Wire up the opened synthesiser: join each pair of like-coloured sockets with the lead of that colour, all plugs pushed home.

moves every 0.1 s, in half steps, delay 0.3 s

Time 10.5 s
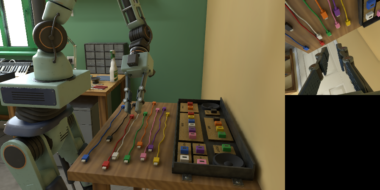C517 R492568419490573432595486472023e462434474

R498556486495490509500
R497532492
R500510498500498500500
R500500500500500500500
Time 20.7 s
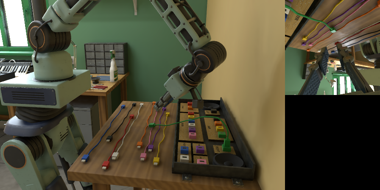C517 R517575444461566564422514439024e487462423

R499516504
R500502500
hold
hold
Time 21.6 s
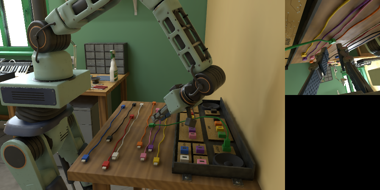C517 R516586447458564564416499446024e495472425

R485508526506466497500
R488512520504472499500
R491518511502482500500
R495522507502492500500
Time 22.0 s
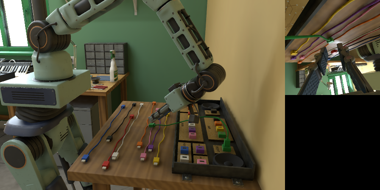C517 R513587452447565555430503428027e497473430

R496524502
R498522502
R500512500
R500504500500500498473
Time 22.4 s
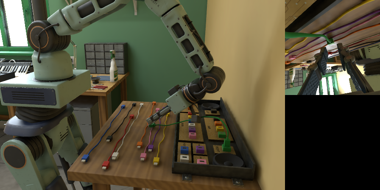C517 R511591455440564548442505419027e500477433

hold
hold
hold
hold
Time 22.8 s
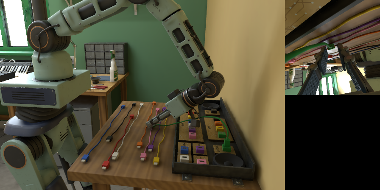C517 R511594455440564548442506419026e501479433

hold
hold
hold
R500480500484506500500
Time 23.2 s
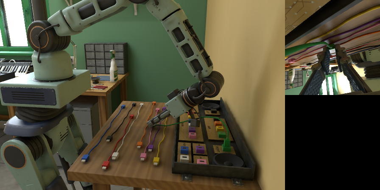C517 R511594455440564548442506419015e501478433

R502458500468512498500
R508442497457516495500
R515444492451518494500
R532456486449522492500
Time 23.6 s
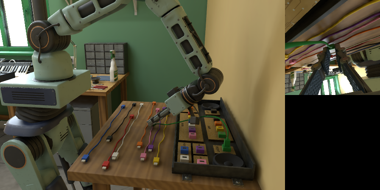C517 R511591455442568545439500421015e500476434

R546472480449524492500
R557486475450526490500
R565494472452526486500
R569494471451526482500
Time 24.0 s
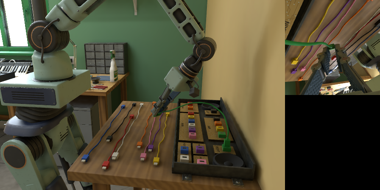C517 R516580452451584525427477436015e492458448

R569494471451528482500
R569494471453528480500
R569496469455528477500
R567496469456528473500
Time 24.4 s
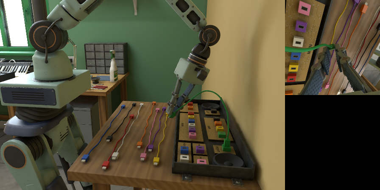C517 R530578446463593501414466462015e491456460

R567494469456528471500
R567496469458528471500
R569498471460528469500
R571512473468522472500
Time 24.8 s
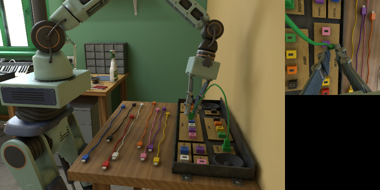C517 R545577439477594476403475492015e491459472

R568522477477514479500
R558524483487508490500
R545516490
R525508493500500498500
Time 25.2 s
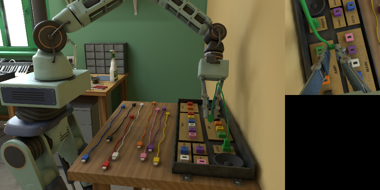C517 R560578433490589455401496514015e494467484

hold
hold
R498500502
hold
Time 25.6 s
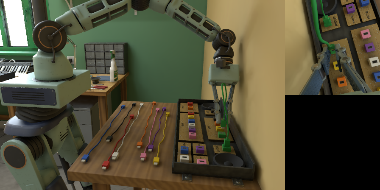C517 R568581431492587451401500517015e499477484

R500502500
R498510502498500500500
R499520504
R499520504498500500500
R500516502498500500500
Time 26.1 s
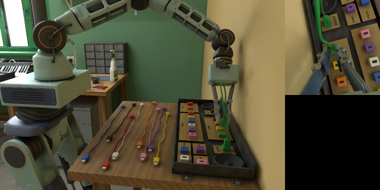C517 R568581431492587451401500516015e499477484

R500512500
R500514500
R500514498
R500518498
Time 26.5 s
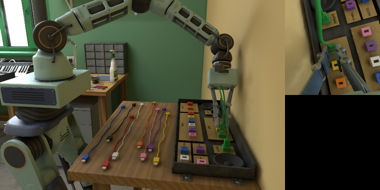C517 R568584432492586450401500517015e500480485

R500524498
R500528498
hold
R498524498
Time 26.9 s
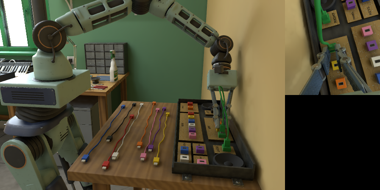C517 R568585432492586449401501516015e500481486

hold
hold
R498520498
R498524498
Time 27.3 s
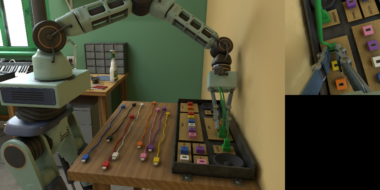C517 R568587432492585449401501516015e501482486

R498526498
R498530498
hold
hold
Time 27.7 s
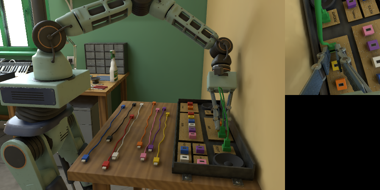C517 R568587432493585448401501516015e501482486

R498524498
R498516498
R498510498
R498504498504500501510
R498504498502500502509
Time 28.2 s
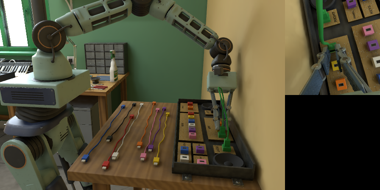C517 R568587432492585448401501516014e501482486

hold
hold
R500496502
R501484506499498494500
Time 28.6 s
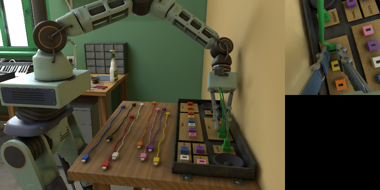C517 R568587432492586449401500516023e501482486

R501470510499496490500
R498460512498494488500
R496458513498492486500
R488460514499482474500
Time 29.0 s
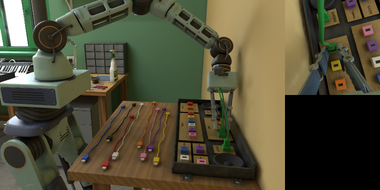C517 R568586432493586449401501516024e500480486

R474460517499472462500
R448468523500472468500
R430480521500478482500
R421492516499484494500
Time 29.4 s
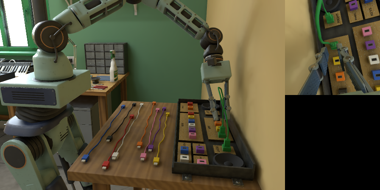C517 R567577435509585449401515508024e491468492

R415494515498488498500
R413496515498488500500
R413496515500488502500
R415496513500490502500
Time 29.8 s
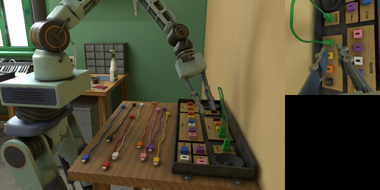C517 R554572439532582453406531490024e474453500

R413496515502490502500
R412492521516492502500
R416490525531494504500
R442492517531498504500
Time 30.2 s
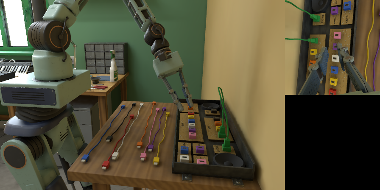C517 R535571442537582456407532482024e461447504

R473494511523500503500
R489496509517502506500
R491496505517502504500
R489496505517502504500
